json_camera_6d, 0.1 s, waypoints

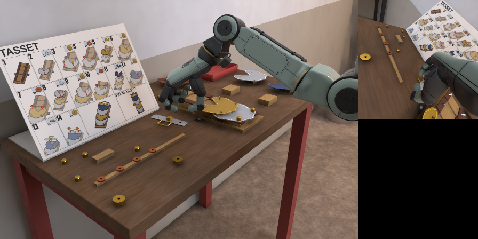R 11 -22 1008, 1 90 44, -100 -3 9, 14, tips 22 32 129, 23 79 131, 8 53 90, -13 48 80. Base. Camera 1277, -1 -90 -43
{"arm": {"position": [0.011, -0.022, 1.008], "rotation": [-0.098, 0.436, -0.894, -0.995, -0.030, 0.094], "gripper": 0.014, "thumb": [0.022, 0.032, 0.129], "index": [0.023, 0.079, 0.131], "middle": [0.008, 0.053, 0.090], "ring": [-0.013, 0.048, 0.080]}, "base": [0.000, 0.000, 0.000]}

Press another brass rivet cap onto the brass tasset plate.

{"arm": {"position": [0.001, -0.017, 1.001], "rotation": [-0.125, 0.434, -0.892, -0.992, -0.049, 0.115], "gripper": 0.015, "thumb": [0.022, 0.031, 0.129], "index": [0.023, 0.079, 0.130], "middle": [0.008, 0.052, 0.090], "ring": [-0.013, 0.049, 0.079]}, "base": [0.000, 0.000, 0.000]}
